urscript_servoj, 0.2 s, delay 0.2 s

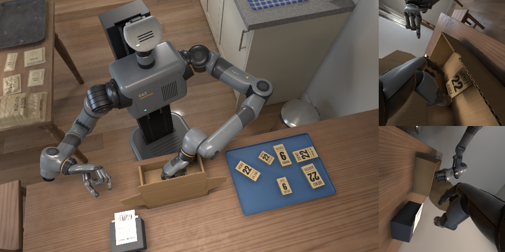R joints -24 23 50 127 -71 78 56, 378 -366 147, 94 3 -34, 2 99 15, 20, tips 17 22 124, 26 71 125, 6 44 75, -13 40 67. L joints 72 47 -63 108 -98 48 146, 457 -105 66, 43 -12 -89, 18 98 -5, 37, tips 16 -10 124, 27 -82 125, 6 -45 64, -13 -42 57. Torso joints 497. Base. Camera 786 -188 1147, -43 21 -88, 48 87 -3
servoj([-0.4120, 0.3988, 0.8731, 2.2186, -1.2458, 1.3607, 0.9832]) # right
rq_move(203) # right
set_thumb([0.017, 0.022, 0.124]) # right
set_index([0.026, 0.071, 0.125]) # right
set_middle([0.006, 0.044, 0.075]) # right
set_ring([-0.013, 0.040, 0.067]) # right
servoj([1.2508, 0.8187, -1.1071, 1.8917, -1.7186, 0.8335, 2.5533]) # left
rq_move(156) # left
set_thumb([0.016, -0.010, 0.124]) # left
set_index([0.027, -0.082, 0.125]) # left
set_middle([0.006, -0.045, 0.064]) # left
set_ring([-0.013, -0.042, 0.057]) # left
set_torso([0.497])
set_base([0.000, 0.000, 0.0000])

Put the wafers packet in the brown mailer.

rq_move(204) # right
set_index([0.026, 0.072, 0.125]) # right
servoj([1.3288, 0.9552, -1.0108, 1.8541, -1.4610, 1.0886, 2.3793]) # left
rq_move(137) # left
set_thumb([0.017, -0.004, 0.124]) # left
set_index([0.027, -0.088, 0.125]) # left
set_middle([0.006, -0.044, 0.073]) # left
set_ring([-0.013, -0.041, 0.066]) # left
set_base([0.000, 0.000, -0.0003])
